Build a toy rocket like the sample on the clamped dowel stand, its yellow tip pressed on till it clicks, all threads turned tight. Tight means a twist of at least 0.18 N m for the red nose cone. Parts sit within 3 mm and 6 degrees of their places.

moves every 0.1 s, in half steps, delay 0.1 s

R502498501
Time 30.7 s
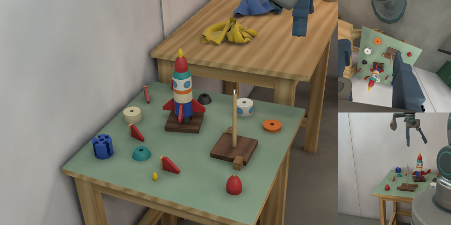C532 R568611512500600500463500407090e655509525

B504497500
B514490500
B527480500
B537473500
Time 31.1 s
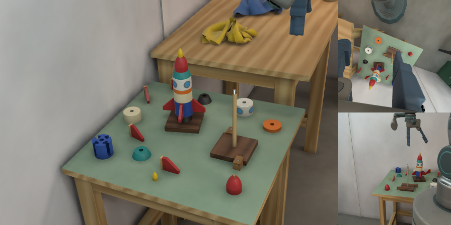C532 R566611515500600500463500407090e653510527

B542470500
R502498501 B540471500
B532476500
B520485500
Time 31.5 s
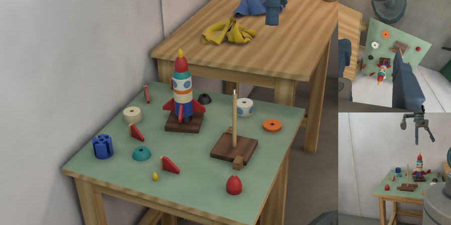C532 R554611533500600500463500407090e642509544

hold
hold
hold
hold
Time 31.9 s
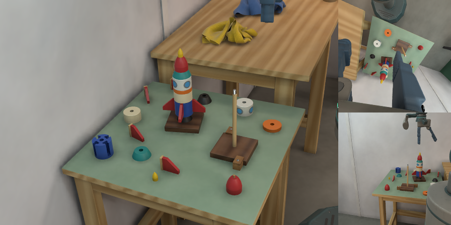C532 R553610536500600500463500407090e640509550

hold
hold
hold
R488512518
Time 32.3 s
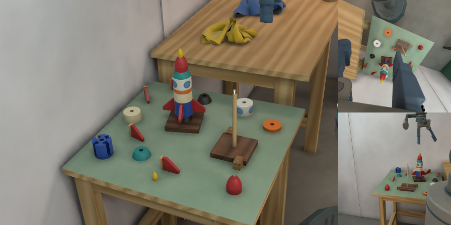C532 R552611536500600500463500407090e639509549

R469528540
R452546560500504500500
R442552571500510500500
R439556576502522501500
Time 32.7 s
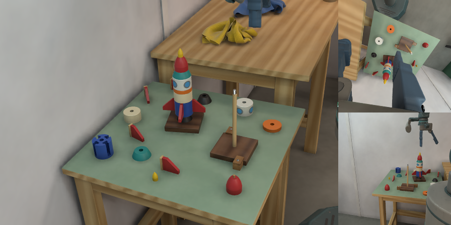C532 R545618545500600500461500408090e632511550

R438558578502532501488
R439558576504542502500
R438556578504548500476
R436556577504552500500
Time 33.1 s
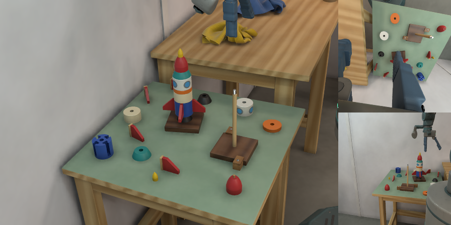C532 R531631561501600500440501420084e614516554

R436558577503554499500
R436558577502552501500
R438556578504548502500
R441552573504542502500
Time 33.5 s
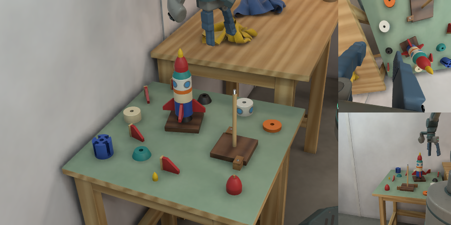C532 R517643577503600500415503448066e596525561

R447548565502534501500
R459538551502524501500
R471526537502514501500
R486510518
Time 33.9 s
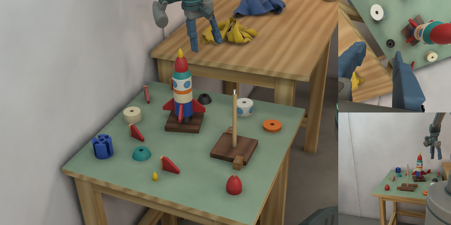C532 R507653589504600500405504468066e584536568

hold
hold
R502498501502500501500
R502498501
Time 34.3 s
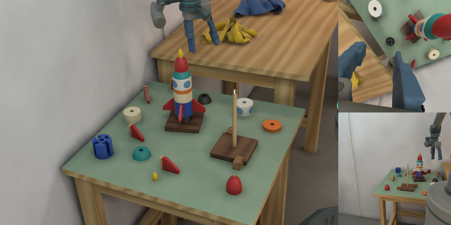C532 R506654591503600501405503469066e582538569

hold
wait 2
R503496499
R503494499
hold
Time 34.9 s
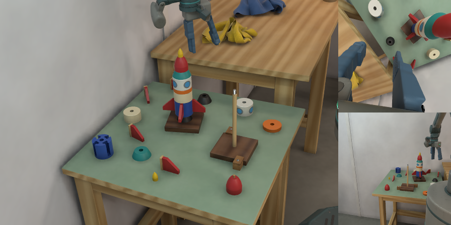C532 R506654591503600501405504469066e582538569

hold
hold
R503502499
R503512499e496518503
R502526501e496534503
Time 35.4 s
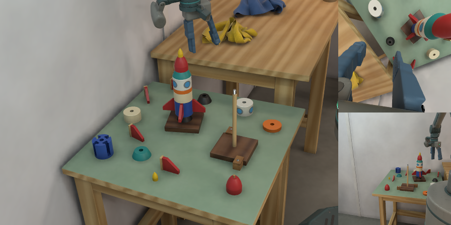C532 R506654590503600501405504469066e582538569

R502540501e496546503
R502548501e494550503
R503548499e494550503
R503546499e495548502
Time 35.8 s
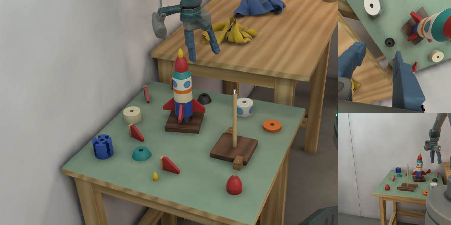C532 R506663591503600501405504469066e581545569

R503538499e497546501
R503540499e497548501
R502540501e496550503
R502544501e495550502
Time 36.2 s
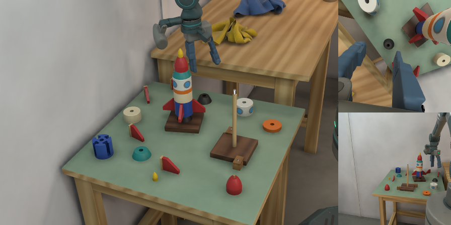C532 R506673590503600501405504469066e581555569

R502540501e496548503
R503540499e497548501
R503538499e497548501
R503530499e500544500
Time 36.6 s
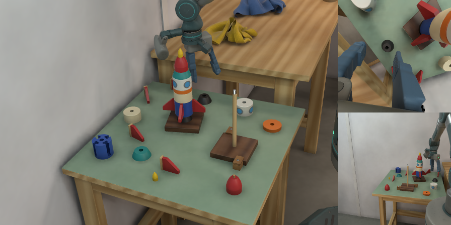C532 R506682591503600501405504469066e581564569

R502516501e500530500
hold
hold
hold
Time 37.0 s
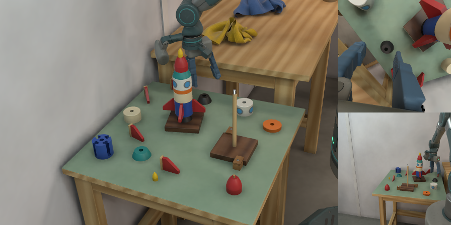C532 R506685591503600501405503469066e582570569

hold
hold
R500508504
R500520509
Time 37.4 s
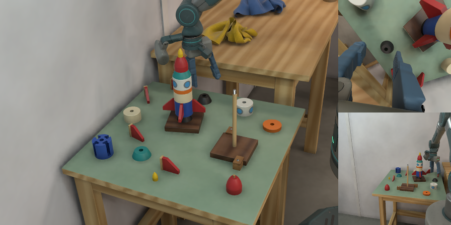C532 R506685591503600501405504469066e582569569

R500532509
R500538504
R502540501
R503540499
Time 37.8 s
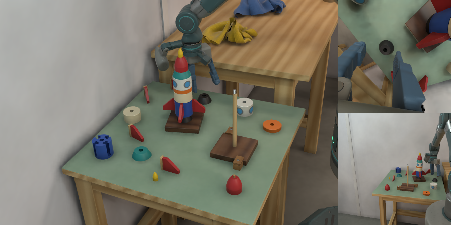C532 R505693592504600501405504469066e579573571

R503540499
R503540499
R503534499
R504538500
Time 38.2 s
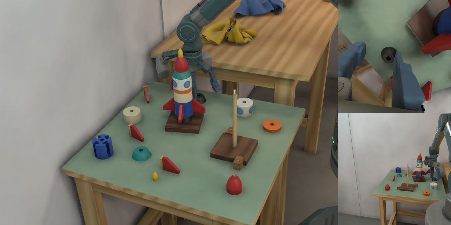C532 R505699592503600502405503469066e576576571

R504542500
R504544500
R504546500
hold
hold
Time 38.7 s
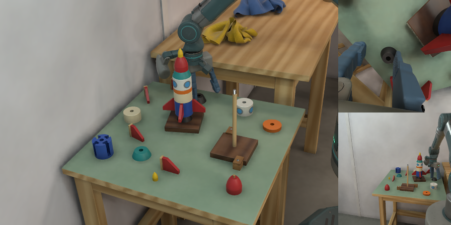C532 R505699592502600503405503469066e576576571

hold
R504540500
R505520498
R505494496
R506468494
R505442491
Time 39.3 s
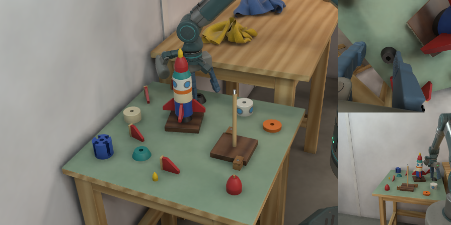C532 R505698592504600502405504469066e576576571

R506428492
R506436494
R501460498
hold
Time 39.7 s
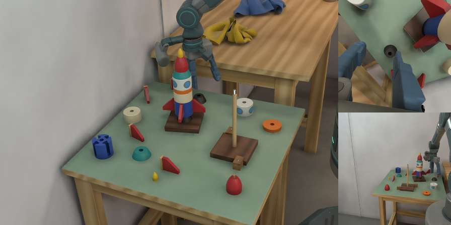C532 R506686591503600501405503469066e581570569

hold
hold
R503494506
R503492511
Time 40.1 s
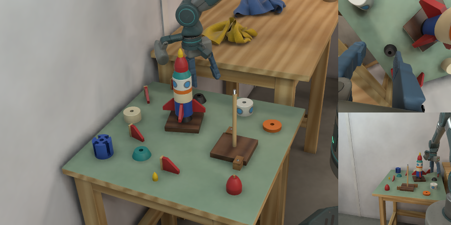C532 R506685591503600501405504469066e582570569

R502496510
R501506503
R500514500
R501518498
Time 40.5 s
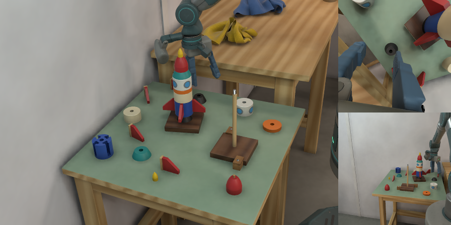C532 R506686592503600501405504469066e582570570

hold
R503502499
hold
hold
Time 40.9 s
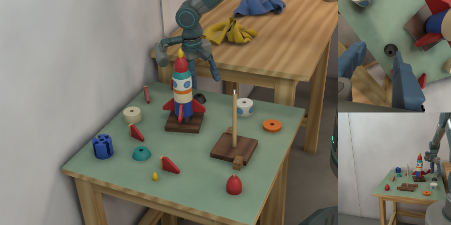C532 R506688592503600501405504469066e581571570

R487488502
R475478505
R478480504
R487492502
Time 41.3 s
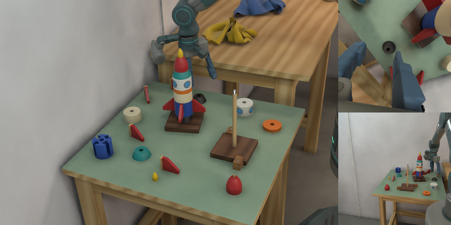C532 R502685593503600501405504469066e580572570

R496506500
R500516500
R502514501
hold
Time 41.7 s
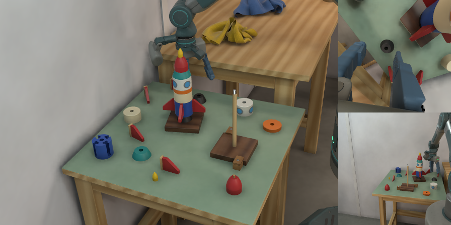C532 R501687593503600501405504469066e578574571

R503498499
hold
hold
R502508501
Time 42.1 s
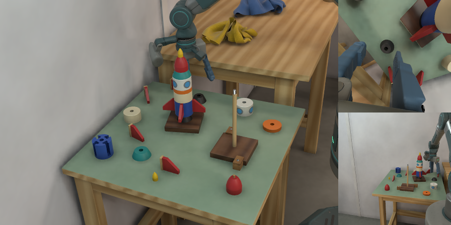C532 R501688593503600501405504469066e578574571

R502520501
R502536501
R503544499
R503550499
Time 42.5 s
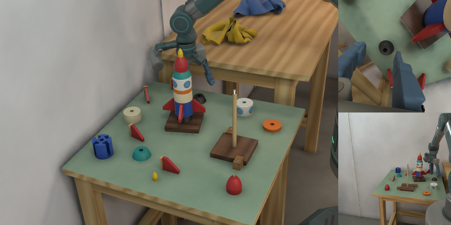C532 R501693593504600501405504469066e577576571

R503548499
R502538501
R504528502
R502516501
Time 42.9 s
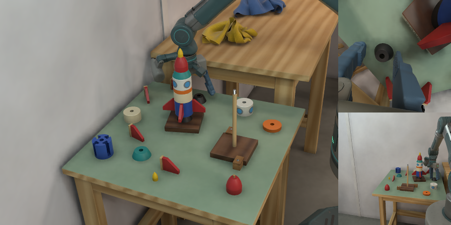C532 R501703593504600501405504469066e573580572

R503506499
hold
R503502499
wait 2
R504504500498500499486
R506506501498500499475
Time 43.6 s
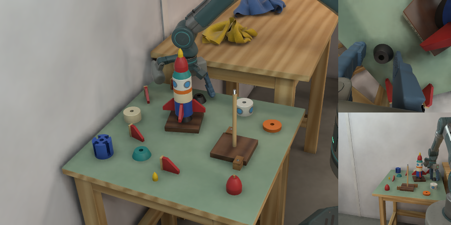C532 R501704593503600501405503469066e572581573

hold
hold
hold
hold
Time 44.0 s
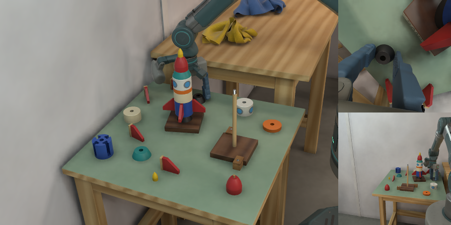C532 R501704593503600500405503469046e572581573

R506506501501502498493
hold
hold
R506476501
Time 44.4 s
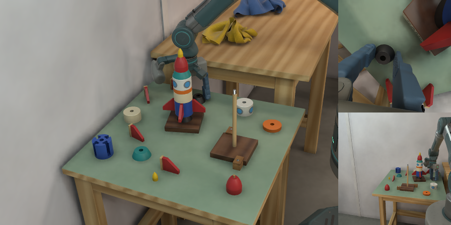C532 R501704593503600501405503470046e572581573

R506444501
R503404499
R505384496
R506376489
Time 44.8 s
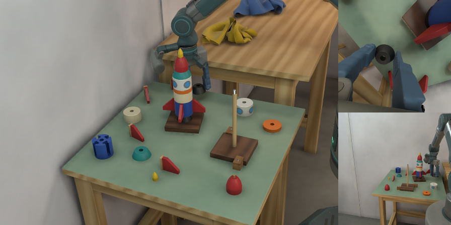C532 R502691593503600501405503470046e576576572

R508378481
R510384469
R516390454
R522402437
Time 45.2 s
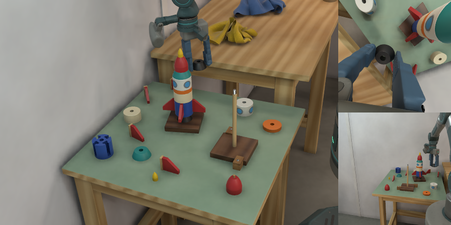C532 R503667588503600501405503470046e586566567

R525416423
R528432409500500500504
R532446397
R536460390
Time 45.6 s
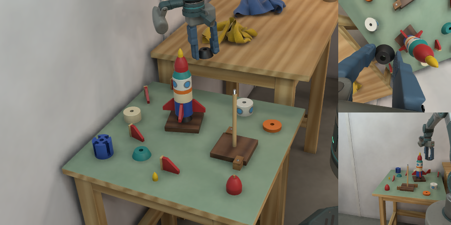C532 R509650571503600502405503470046e596557559

R537472388
R536482386
R536490386
R536496386
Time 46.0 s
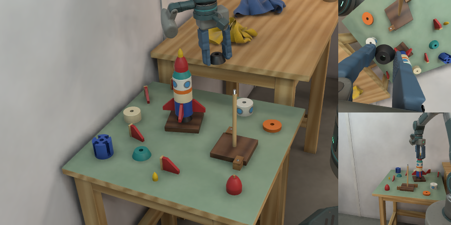C532 R516645548503600502405503470046e604552551

R536502386
R533510395
R527512410
R519510444
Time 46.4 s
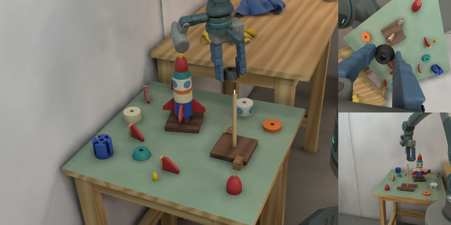C532 R523647525503600502405504470046e609550543

R509506475
R505502496
hold
hold
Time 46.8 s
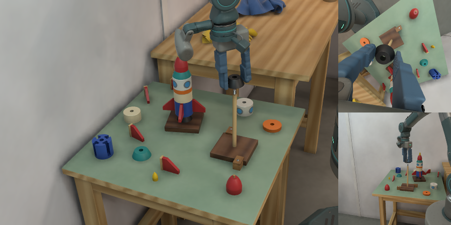C532 R524648519503600501405504470046e609550541

R502498501
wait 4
R503498504
hold
hold
hold
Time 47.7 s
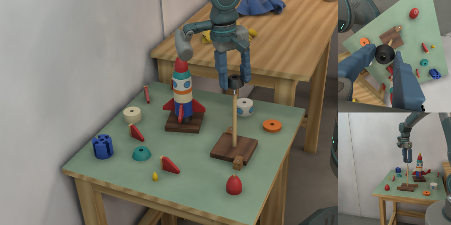C532 R524648520503600501405503470046e609550541

R503506499
R504516497499500502500
R504524497
R504528500
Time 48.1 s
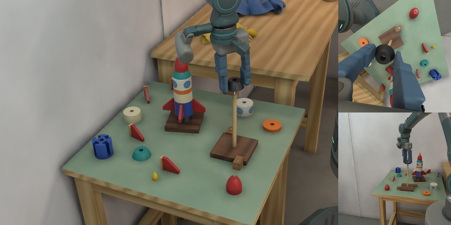C532 R524651519503600501405503470046e608550540

R504536502
R507546504502500501500
R505554503512500504500
R506558501520500506500
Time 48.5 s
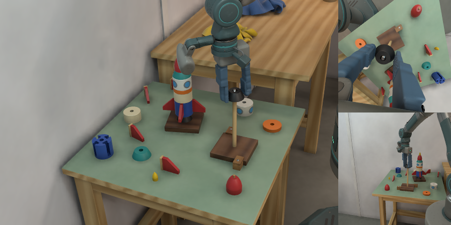C532 R525660519502600502405502470046e606552540

R506560501526500507500
R505562503526500507500
R505562503521500507500
R505564503516500504500
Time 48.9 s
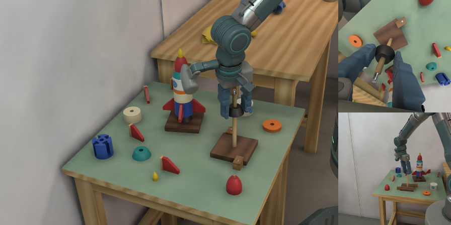C532 R525673519497598519405503470046e602555534

R506572501
R506584501
R505590503
R505586503
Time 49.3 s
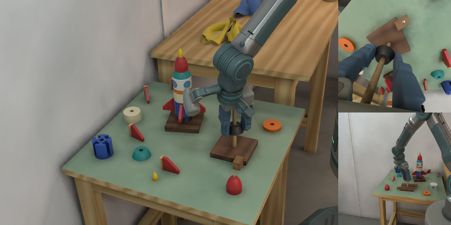C532 R525689519495597524405503469046e594560530

R506558501
R506530501
R506508501500500500500
R505504503500500500510
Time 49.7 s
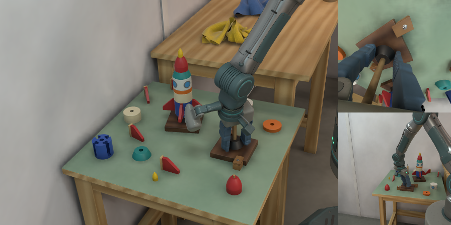C532 R525699519495597523405502469046e588565527

hold
hold
R505504503501502498500
hold
